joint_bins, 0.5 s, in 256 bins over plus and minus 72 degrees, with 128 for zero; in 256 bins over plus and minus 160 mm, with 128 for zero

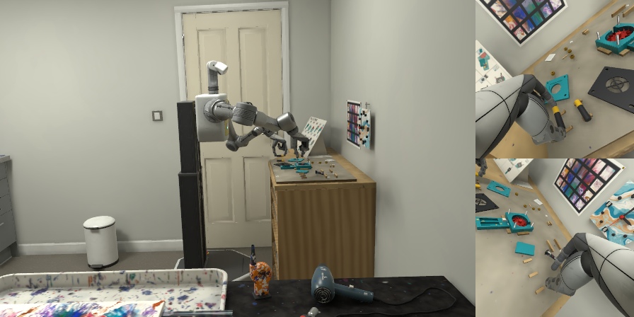R joints 54 81 -70 134 52 -46 43, 547 -247 1025, 0 0 -100, 81 59 0, 7, tips 16 34 134, 17 68 135, 7 47 80, -11 44 71. L joints 6 43 -30 142 13 -93 52, 466 259 942, 0 0 -100, -100 -2 0, 29, tips 13 -19 134, 17 -79 136, 7 -47 70, -11 -45 62. Torso joints 797. Base. Camera 313 -2492 1437, -5 98 -18, 100 4 -4

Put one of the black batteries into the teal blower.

128 128 128 128 128 128 128 18 128 128 128 128 128 128 128 128 128 128 128 128 135 100 137 131 120 102 108 35 128 128 128 127 129 128 128 127 127 128 126 127 128 128 128 128
